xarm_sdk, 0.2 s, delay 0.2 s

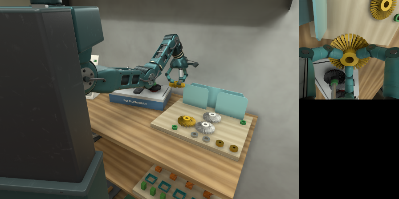R 584 -327 972, -12 4 -99, -64 76 11, 30, tips 0 -22 135, 21 12 135, -21 12 135. Base. Camera -393 -259 1366, 89 8 -45, 9 -100 0
arm.set_servo_cartesian([583.8, -327.3, 971.9, 173.9, -3.8, -139.4])
arm.set_gripper_position(173)
arm.move_thumb(0.0, -22.5, 134.8)
arm.move_index(20.7, 11.9, 135.2)
arm.move_middle(-20.5, 11.8, 135.1)
base.move(0.0, 0.0, 0.0)

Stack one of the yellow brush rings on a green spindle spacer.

arm.set_servo_cartesian([646.0, -276.2, 1029.7, 173.5, -2.7, -134.6])
arm.set_gripper_position(88)
arm.move_thumb(0.0, -18.5, 132.8)
arm.move_index(10.7, 4.9, 129.3)
arm.move_middle(-10.5, 5.8, 129.1)
